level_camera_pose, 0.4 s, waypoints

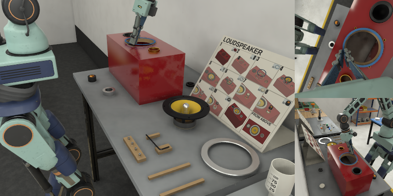R -57 321 1154, -32 95 6, 43 8 90, 5. Base. Camera 549, 0 47 88, 100 0 0
R486580539468595506543508590005 B500500500

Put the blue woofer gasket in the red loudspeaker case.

R486582539469595508543506590002
